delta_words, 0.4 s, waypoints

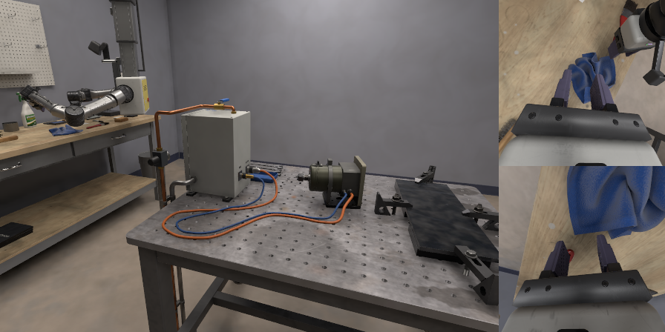R -1246 366 2159, 0 100 0, -93 0 -38, 48. L -1364 261 2019, -1 66 75, 100 -3 5, 34. Base. Camera 443, 0 31 95, 100 0 0

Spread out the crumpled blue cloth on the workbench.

R right 11 down 5 near 3 cw 3 L left 18 up 1 away 19 tipaway 1 cw 3 tipleft 2 B500500500
